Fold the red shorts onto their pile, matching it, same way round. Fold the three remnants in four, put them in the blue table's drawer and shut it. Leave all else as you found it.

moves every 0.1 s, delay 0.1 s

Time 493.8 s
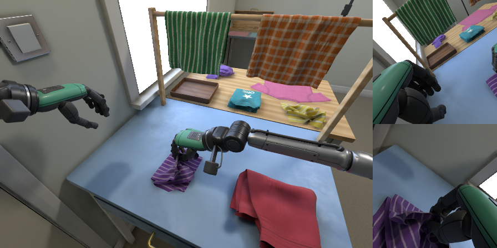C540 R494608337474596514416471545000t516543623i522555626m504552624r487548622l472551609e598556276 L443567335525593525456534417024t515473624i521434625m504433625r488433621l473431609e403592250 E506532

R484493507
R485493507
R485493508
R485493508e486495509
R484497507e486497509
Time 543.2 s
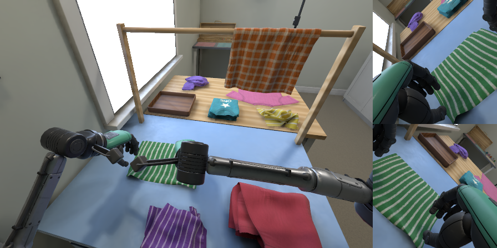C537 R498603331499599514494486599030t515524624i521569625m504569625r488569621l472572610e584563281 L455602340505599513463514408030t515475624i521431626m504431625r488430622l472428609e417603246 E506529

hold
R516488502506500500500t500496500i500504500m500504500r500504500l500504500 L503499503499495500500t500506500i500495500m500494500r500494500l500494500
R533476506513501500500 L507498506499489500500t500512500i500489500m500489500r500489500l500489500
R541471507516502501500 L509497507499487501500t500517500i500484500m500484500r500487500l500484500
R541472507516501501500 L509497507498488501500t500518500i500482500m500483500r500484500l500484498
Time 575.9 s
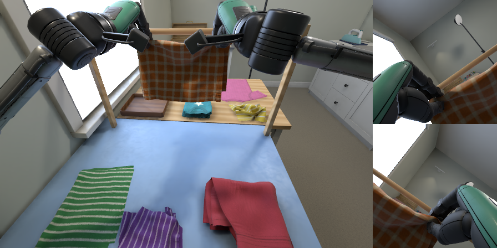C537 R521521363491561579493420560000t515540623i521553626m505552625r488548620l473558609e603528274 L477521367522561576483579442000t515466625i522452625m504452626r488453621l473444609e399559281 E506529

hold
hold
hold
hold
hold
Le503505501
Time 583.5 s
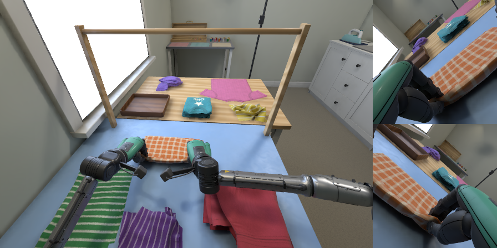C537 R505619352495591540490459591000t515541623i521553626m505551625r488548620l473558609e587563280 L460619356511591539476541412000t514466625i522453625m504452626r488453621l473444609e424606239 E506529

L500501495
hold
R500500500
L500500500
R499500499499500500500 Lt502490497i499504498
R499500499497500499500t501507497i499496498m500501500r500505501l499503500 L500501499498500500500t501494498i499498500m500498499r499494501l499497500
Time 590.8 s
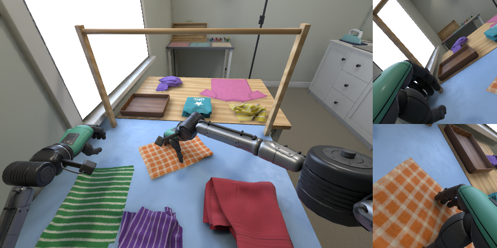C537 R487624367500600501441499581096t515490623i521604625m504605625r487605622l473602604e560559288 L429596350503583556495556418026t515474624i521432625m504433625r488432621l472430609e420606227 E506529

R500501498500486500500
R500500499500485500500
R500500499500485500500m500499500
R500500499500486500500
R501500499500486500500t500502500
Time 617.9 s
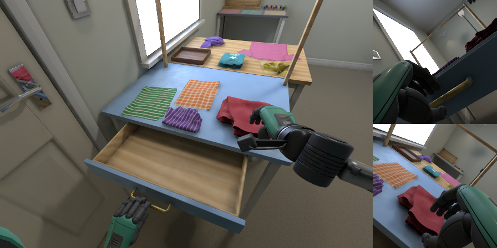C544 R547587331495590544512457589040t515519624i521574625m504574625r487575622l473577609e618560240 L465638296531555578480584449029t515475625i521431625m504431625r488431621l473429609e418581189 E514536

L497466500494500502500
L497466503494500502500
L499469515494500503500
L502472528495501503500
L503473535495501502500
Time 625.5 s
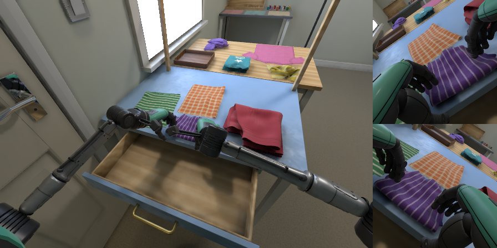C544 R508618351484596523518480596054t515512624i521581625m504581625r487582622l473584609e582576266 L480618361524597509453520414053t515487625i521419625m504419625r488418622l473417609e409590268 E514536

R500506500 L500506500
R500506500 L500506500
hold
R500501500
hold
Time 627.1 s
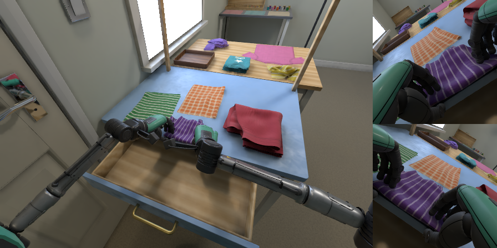C544 R507621348485593533520470593024t515527624i521566626m504566626r487566621l472568609e582579264 L480621358529594517455529416021t516469623i521434625m504432625r488435622l472433609e407592261 E514536

R498500496505501499500t500501500i500499500m500499500r500499500l500499500 L499500496504499498500t500494499i500503500m500502500
R499500497505501499500i500501500m500501500r500503500l500503500 L500500496504499498500t500502500i500499500m499500500r500501500l500500499
R499500499 Lt500495499i500503500m500502500r500502500l500502500
Ri500502500 Lt499505501i500499500r500497500l500498500
Lt500504501
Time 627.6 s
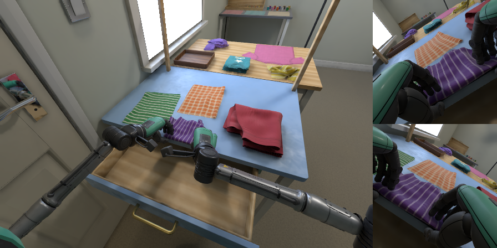C544 R506621347488591540521463591021t515528624i521565625m504565625r487566621l472567609e581581263 L480621357532592523458536417018t515467623i521435625m504434625r488437622l472435609e406593257 E514536

Li500499500
R500499499 L500499500r500499500
R500496499 L500496500
R500493500 L500493500
L500494500
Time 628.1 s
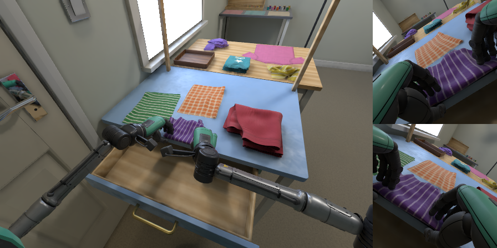C544 R506620347487591540521463591022t515528624i521565625m504565625r487566621l472568609e581581263 L480620357532592523458536417022t515472624i521435625m504435625r488434622l472433609e406593257 E514536

R500498500
hold
hold
R501499501498499501500t500494500i500506500m500506500r500506500l500506500 L500499501498501501500t500506500i500494500m500493500r500494500l500493500
R502498503495499501500t500492500i500508500m500509500r500508500l500509500 L501499503496501502500t500508500i500492500m500491500r500492500l500491500
R503498504494499501500 L501498504495501503500
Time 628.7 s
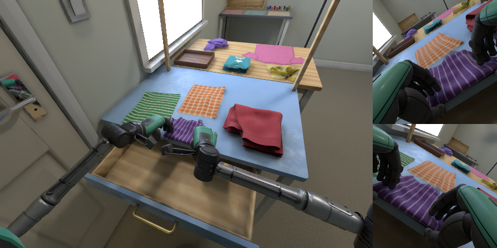C544 R506619347487591539521464591024t515527624i521566625m504566625r487567621l472569609e582580263 L480619357531592522457534417024t515473624i521434625m504434625r488433622l472431609e406592258 E514536

R502499504494499501500t500496500i500504500r500504500 L501499504495501503500m500497500
R502500504495499500500 L501500504496501502500
R502500503496499500500 L501500504497500502500
R501502502 L501502502
R501504501 L501504501
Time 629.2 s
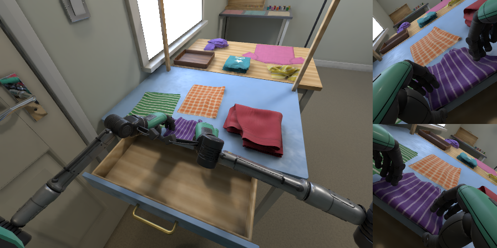C544 R507619349485595529519474595039t515520624i521574625m504574625r487574621l472576609e582578265 L480619359527595514454525415038t515480624i521427625m504426625r488426622l473424609e407591264 E514536

R500505500498499501500 L500505500499501501500
R500504500497499501500 L500504500498501501500
R500502500 L500502500498500501500
L500500500
hold
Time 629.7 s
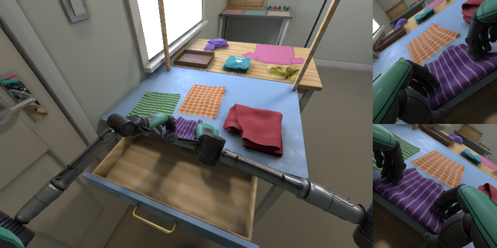C544 R507622349484595526519477596039t515520624i521574625m504574625r487574621l472576609e582578265 L480622359526596511453522414038t515480624i521427625m504426625r488426622l473424609e408591265 E514536

hold
hold
R500500499501500500500t500503500i500497500m500497500r500497500l500498500 L499500499501500499500t500497500i500502500m500502500r500503500l500503500
R499500498502501500500t500509500i500492500m500491500r500492500l500492500 L499500498t500492500i500507500m500508500r500509500l500508500
R498500497503501499500t500512500i500488500m500488500r500488500l500489500 L499500497502500499500t500488500i500511500m500512500r500512500l500512500
R498500496503501499500t500503500i500499500m500499500r500495500l501494500 L499500496503499498500t500496500i500505500m500505500r500504500l500505500
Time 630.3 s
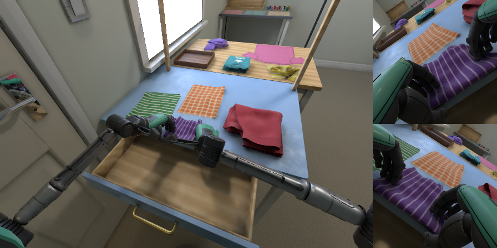C544 R507622349484595527519476595033t515523624i521571625m504571626r487572621l472574610e581578264 L480622359526596512454523415033t515477624i521429625m504429625r488429622l472427609e407591264 E514536

R498500496504501499500t501510498i500495499m500498499r500495500l501494500 L499500495504499498500t500495499i500502500r500503500l500504500
R498500496505501499500t501516495i500492497m500496498r500496500l500495500e501501498 L500500495505499498500t501487497i500505499m500503499r500504500l500504500
R498500496506501499500t502520494i500488497m500493498r500495500 L499500496505499497500t502480494i499510497m500506498
R498500496507501499500 L499501496505499496500
R498501496507502499500m500497499r500498500l500498500 L499501496506499496500t501490496i500507498m500504499r500503500l500503500
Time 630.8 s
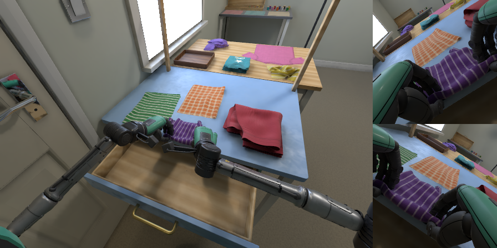C544 R506622347487592536520467592003t516542621i521559623m504562624r487561622l472563610e581580263 L480622357530593520456532416007t516461622i521439624m504437625r488439622l472437609e406592259 E514536

R499501497507502499500i499495499m500497500r500498500 L499501496506499497500t500494498i500505499
R499500498505501500500l501498500 L499500497504500498500m500503500
R500500499502500500500r500498500 L500500499t500494498r500501500l500501500
R500500500t500503500i500496499r500498500l500498500 Lt500495499r500502500l500502500
Rt500500501i500497500r500498500l500498500 Lt499498500i500504500
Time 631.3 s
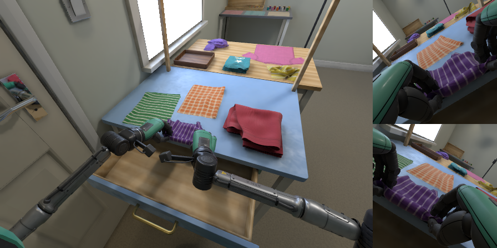C544 R506622346488589545522458588000t516545620i521558624m504559624r487558622l473560610e581582261 L479622356534590527459541418000t517456621i521441624m504441624r488442622l473439609e405593254 E514536

Rt500499501r500498500 Lt499499500r500502500l500502500
R500499500t500506498i500493498m500497499r500498500l500498500 Lt500492497i500507498m500504499l500502500
Rt501510496i500492497m500496499 L500500500t500490496i500508497r500502500
Lm500504499
Rr500499500l500499500 Lt500490496m500504499l500501500
Rt501510496i499492497m500497499 Li499509497
Rr500499500l500499500 Lt500489496r500501500l500501500
Lm500504498
Ll500501500
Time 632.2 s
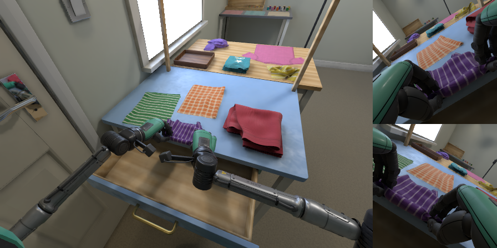C544 R506622346488589545522458588000t516544621i521558625m504557624r487554622l472556610e581582262 L479621356534590527459541418000t517456622i520441625m504442625r488445622l473444609e405593254 E514536

Ri500491497 Li500510497m500505498r500501500
hold
R500499500m500497499 L499500500
R499496499t501511496i499491497r500499500l500499500 L499497499501499500500t500488495l500501500
R499493498 L499493497r500501499
R499491497501500500500m500497499 L499491497501500499500
R500491496i499490496r500499500 L499490497501500499500
R499489496499500500500t501511495 L499489497500500500500i499510496
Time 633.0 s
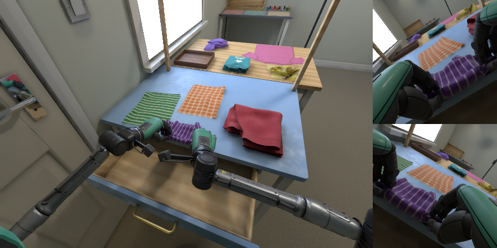C544 R505619345488588545522458588000t517545622i521558625m504556624r487553622l472555610e581582261 L479619355535589529460542419000t517456622i521442625m504443624r488447621l473445609e404593253 E514536

R499487497496500500500m501496499l500499500 L499487497497500502500
R499486497495499501500e503492506 L499485497496501502500
R499486496495499501500 L499485496496501502500
R499486496495499500500 L499486496496501503500
R499486496495499501500 L499486496495501503500
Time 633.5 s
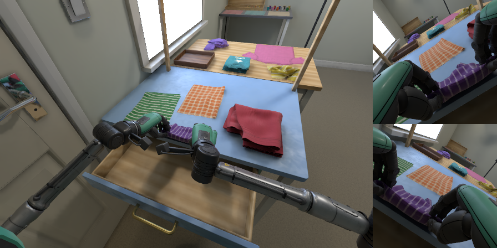C544 R505612343487591540521463591000t517545622i521558625m504556624r487553622l472554610e583579263 L478612353533591524458537417000t516456622i520442625m504443624r488447621l473445609e402591254 E514536

R499486497495499501500 L500485496496501502500
R499485497495499500500 L499485496496501502500
R499485495495499500500 L499485495496501503500
R498484494495499501500 L499484494496501503500
R498484493496499501500e502492505 L499484494495501502500
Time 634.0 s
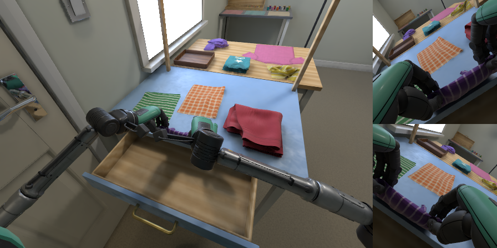C544 R504605341486594531520472594000t517545622i521558625m505556624r487553622l472554610e583576265 L478605351528594516455528415000t516457622i520442625m504443624r488447621l473445609e400587259 E514536

R499484493496499501500 L499484494495501502500
R499484493495499501500 L498484494496501503500
R499484494495499500500 L498484493496501503500
R498484494495498500500 L499483493496501502500
R498485494495499501500 L499484494496501502500
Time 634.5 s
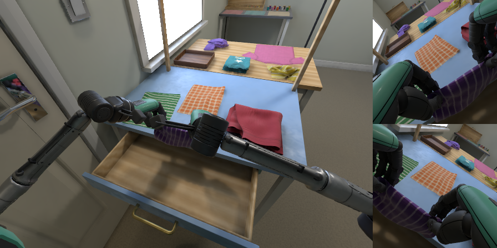C544 R503596337484596522518481596000t517545622i521558625m505556624r487553622l472554610e583573268 L477596347524597508452519414000t516457622i520442625m504443624r488447621l473445609e399583264 E514536

R499490496 L499490497
R499496499499500500500
hold
R500500500
hold
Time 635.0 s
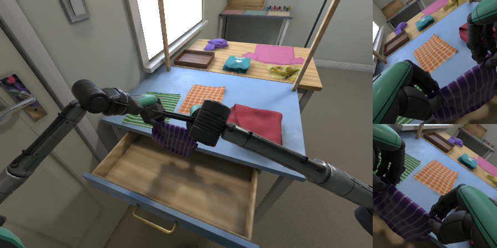C544 R502592335483597518518485597000t517545622i521558625m505556624r487553622l472554610e582571269 L476592345522597505451515414000t516457622i520442625m504443624r488447621l473445609e398581267 E514536

hold
hold
hold
hold
hold
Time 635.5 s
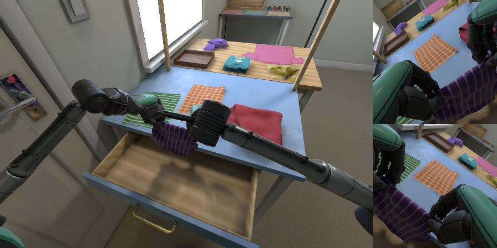C544 R502592335483597518518485597000t517545622i521558625m505556624r487553622l472554610e582571269 L476592345522597505451515414000t516457622i520442625m504443624r488447621l473445609e398581267 E514536

hold
hold
hold
hold
hold
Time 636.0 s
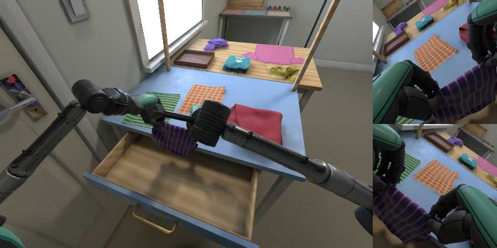C544 R502592335483597518518485597000t517545622i521558625m505556624r487553622l472554610e582571269 L476592345522597505451515414000t516457622i520442625m504443624r488447621l473445609e398581267 E514536

hold
R509506497501500500500 L509506497
R518513495 L518513495501499499500
R522516494502500500500 L522516494
R521515494e521503485 L521516493502500500500
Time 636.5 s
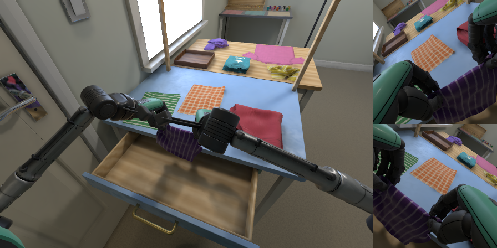C544 R507596334483597519518484597000t517545622i521558625m505556624r487553622l472554610e586573266 L481596344523597505452516414000t516457622i520442625m504443624r488447621l473445609e400583267 E514536

R520515494501501500500e520501485 L520515494502500499500
R520516494502501500500 L520515494
R521516494 L520516494501499499500
R520515494501500500500 L520516495502499499500
R516514497 L516515497
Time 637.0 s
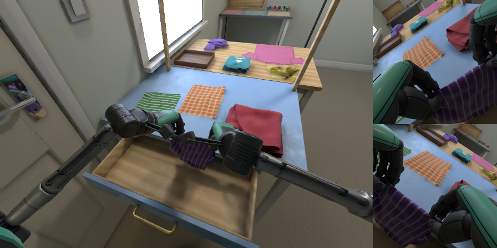C544 R519604331483596522518481596000t517545622i521558625m505556624r487553622l472554610e597575257 L492604341524597508453519414000t516457622i520442625m504443624r488447621l473445609e406589265 E514536

R511514500501500499500 L511514500
R509513502 L509513501501500500500
R508514501 L508513501
R509514501501500500500 L509513501
R509513501 L509513501
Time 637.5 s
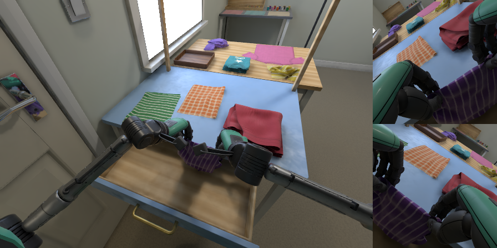C544 R525612331484596523518480596000t517545622i521558625m505556624r487553622l472554610e601576251 L499612341525596510453520414000t516457622i520442625m504443624r488447621l473445609e411593264 E514536

R509513501 L509513501501500499500
R508513501501501500500e505500495 L508513501
R505512499 L504512499501500499500
R501511498502500500500 L500511497502500499500
R499510497502500500500 L498511497
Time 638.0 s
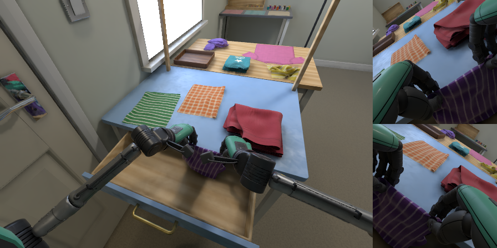C544 R528619331484595525519478596000t517545622i521558625m505556624r487553622l472554610e603577248 L502619341526596511453522415000t516457622i520442625m504443624r488447621l473445609e414596262 E514536

R499510496502501500500 L498511496502499499500
R498510494502501500500 L498511494
R497510492 L497509492501500499500
R496509491501500500500 L496509492
R496509491502500499500 L497510491501500499500
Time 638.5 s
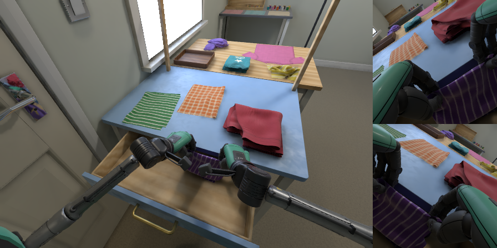C544 R527625328484595528519475595000t517545622i521558625m505556624r487553622l472554610e602580245 L501625338527595514454526415000t516457622i520442625m504443624r488447621l473445609e412597257 E514536

R497510491 L497510491
R497510492501500500500 L496509491501500500500
R497510492501501500500 L497509492502500500500
R496510491501501500500 L497510492
R496509491501500500500 L497510491501499499500
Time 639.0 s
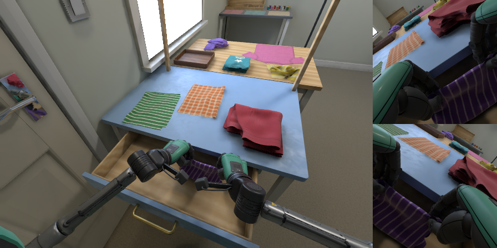C544 R526630324485594531520472594000t517545622i521558625m505556624r487553622l472554610e601583242 L499630333528595516454528415000t516457622i520442625m504443624r488447621l473445609e410597251 E514536

R497509491502500500500e499502496 L496509491
R497509491 L496510491501500499500
R497510491 L497510491
R497510492501500500500 L497510491501500500500
R497509492 L497509492
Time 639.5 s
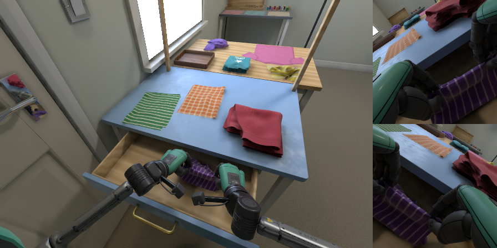C544 R524636319485593533520470593000t517545622i521558625m505556624r487553622l472554610e600585239 L497636329529594518455530416000t516457622i520442625m504443624r488447621l473445609e408597244 E514536

R497510491 L497510491501500499500
R496510491501500500500 L496510491
R496509491 L496509491
R497509492501501500500 L497509492501500500500
R498507493 L497507493
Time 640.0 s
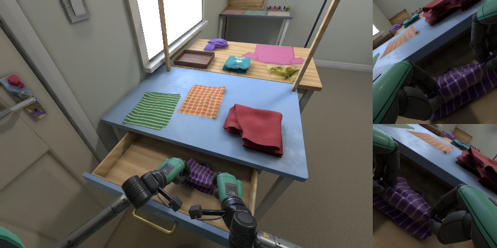C544 R522641314486593534520469593000t517545622i521558625m505556624r487553622l472554610e599588236 L496641324530593519456532416000t516457622i520442625m504443624r488447621l473445609e407596238 E514536

R498505494 L498505494
R498504495 L498504495
R498503495 L498504495
R498502497
hold
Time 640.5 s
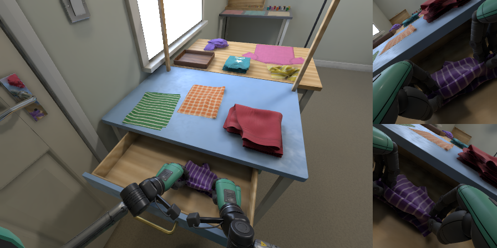C544 R521643311486593535521468593000t517545622i521558625m505556624r487553622l472554610e598590234 L494644321530593520456532416000t516457622i520442625m504443624r488447621l473445609e407596235 E514536

hold
hold
R502493502502500499500 L501493502501499499500
R503486505503500499500e503496504 L502487505503499498500
R503484506504501499500e503495505 L502484506503499498500
R502484506504501500500 L502485506503500498500
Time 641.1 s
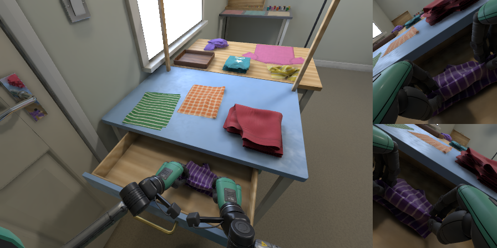C544 R521641312487592537520466592000t517545622i521558625m505556624r487553622l472554610e598589235 L495641322531592522457534417000t516456622i520442625m504443624r488447621l473445609e407596234 E514536

R502484506504501500500 L502484506504500498500
R503484506504501499500 L502484506504499498500
R503484506505501499500 L502484506505499497500
R503484506507501499500 L503484506506499496500
R502483505508502499500 L503484505506499496500
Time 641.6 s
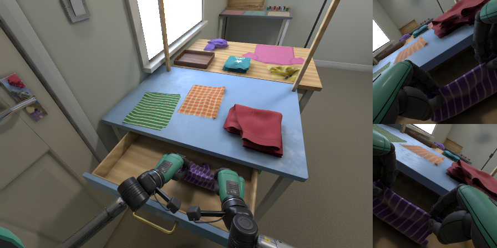C544 R523632316488589545522458588000t517545622i521558625m505556625r487553622l472554610e599588236 L496632326535589529460542419000t516456622i520442625m504443624r488447621l473445609e408597234 E514536

R502483505507502499500 L502483505506498496500
R502483505507501499500e501498503 L502483505506498496500
R503484506508501499500e502498504 L502483506507499496500
R503484506508502499500e500499503 L502484506507499496500
R502483505508502499500 L502484505507499496500
